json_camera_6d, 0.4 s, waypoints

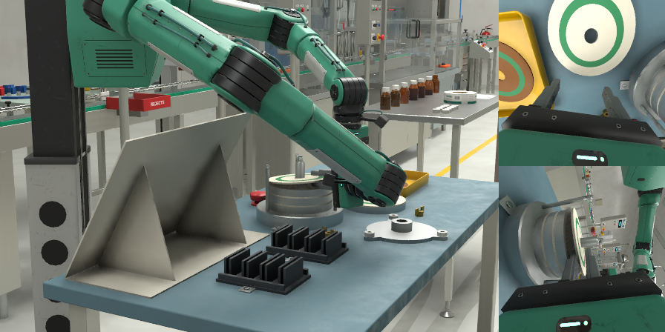R 151 27 1702, -57 -4 82, -7 -99 -10, 13. L 245 22 1925, 1 98 20, -70 15 -70, 77. Base. Camera 477, 0 -98 -20
{"right": {"position": [0.151, 0.027, 1.702], "rotation": [-0.820, 0.119, -0.560, -0.074, -0.992, -0.102], "gripper": 0.013}, "left": {"position": [0.245, 0.022, 1.925], "rotation": [0.711, 0.139, -0.689, -0.703, 0.149, -0.695], "gripper": 0.077}, "base": [0.000, 0.000, 0.000]}

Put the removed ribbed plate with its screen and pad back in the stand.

{"right": {"position": [0.155, 0.028, 1.698], "rotation": [-0.820, 0.118, -0.560, -0.074, -0.992, -0.101], "gripper": 0.013}, "left": {"position": [0.245, 0.022, 1.925], "rotation": [0.711, 0.139, -0.689, -0.703, 0.150, -0.695], "gripper": 0.077}, "base": [0.000, 0.000, 0.000]}
